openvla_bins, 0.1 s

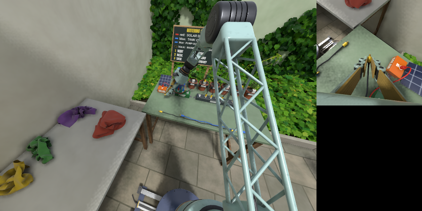R 95 -128 1047, -49 63 60, -21 -76 62, 14. Base. Camera 782, 0 -69 -73

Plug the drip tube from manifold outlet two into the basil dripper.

142 121 120 135 132 116 0 128 128 128
